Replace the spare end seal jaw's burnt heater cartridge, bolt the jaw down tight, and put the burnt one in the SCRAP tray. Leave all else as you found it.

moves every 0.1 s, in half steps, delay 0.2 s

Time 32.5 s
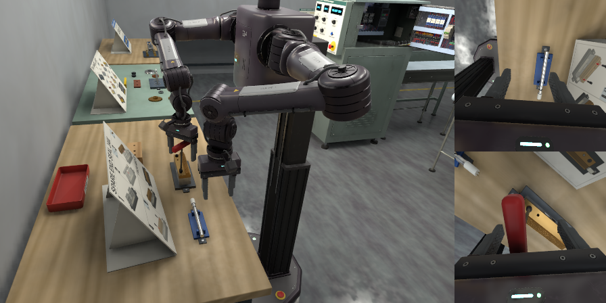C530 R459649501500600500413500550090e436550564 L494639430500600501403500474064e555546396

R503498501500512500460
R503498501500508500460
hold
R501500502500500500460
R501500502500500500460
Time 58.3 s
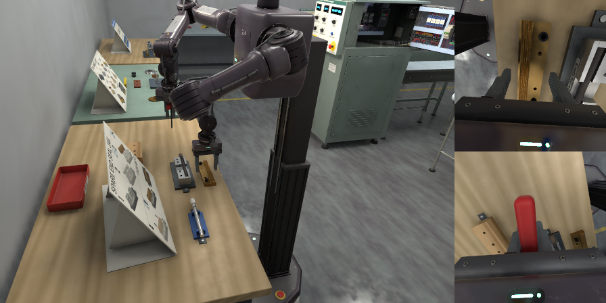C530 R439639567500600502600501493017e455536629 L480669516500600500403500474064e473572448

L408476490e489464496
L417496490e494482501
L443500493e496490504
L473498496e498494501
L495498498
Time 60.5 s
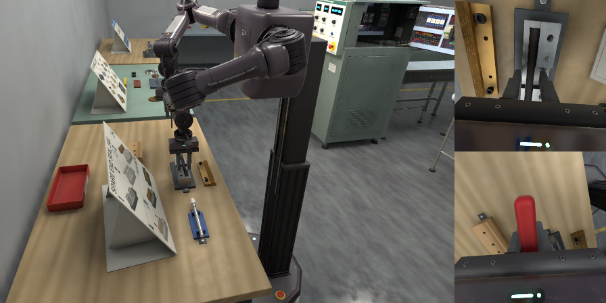C530 R439639567500600502600501493017e455537629 L459671514500600499403500474019e471568450

hold
hold
L502474499
L496452500
L468454503
L436470505e487474520
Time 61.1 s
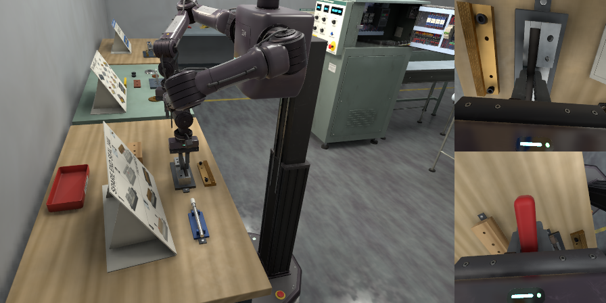C530 R438639567500600502600501493017e455537629 L459668514500600500403500474012e471565449

R502498499 L407492511e485484541
L396516512e487500555
L430548508e498524550
L474570502e507538537
L499564498502500504500e506534526
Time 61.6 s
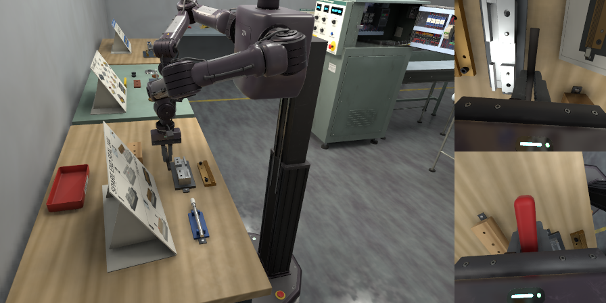C530 R438639567500600502600501493017e455537629 L437666517501600499404500474012e468564460

L505542497501500502513
L504518498
hold
L502500499
hold
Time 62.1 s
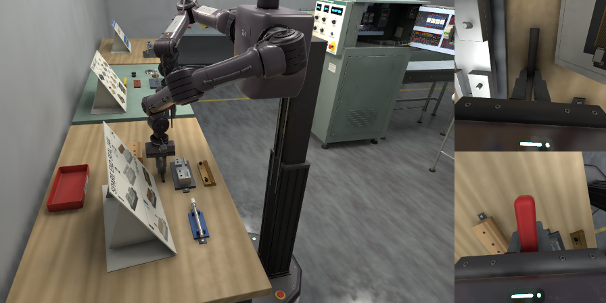C530 R439639566499600502600501493017e455537629 L435678517500600500403500474024e469569464

hold
hold
hold
L504474498
L504446498
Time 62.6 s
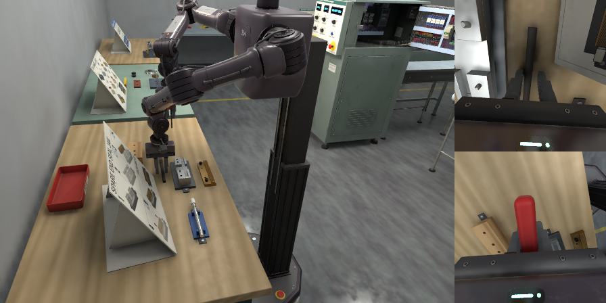C530 R439639567500600502600501493017e455537629 L435679517500600500403500474025e469569464

L511418490
L524404481500500500510
L553430458
L582468432e521476411
L592490416
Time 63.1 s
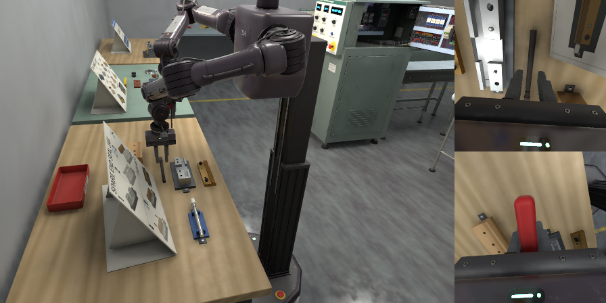C530 R438639567500600502600501493017e455537629 L439660514500600500403499474025e469560451

L589500409
L577506403
L567508397
L555508390e572484408
L547508385e579476416
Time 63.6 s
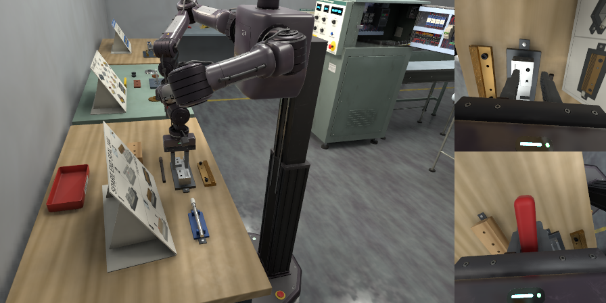C530 R439639566500600502600501493017e455537629 L461659489500600500404500474035e482557423

L545508384
L543506385
L542506387
L538506396
L530504420
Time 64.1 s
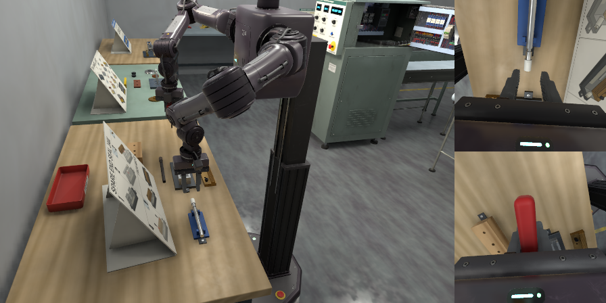C530 R439639566500600502600501493017e455537629 L473661458500600500403500474035e508551402

L521502447
L511502472500500500500
hold
hold
hold
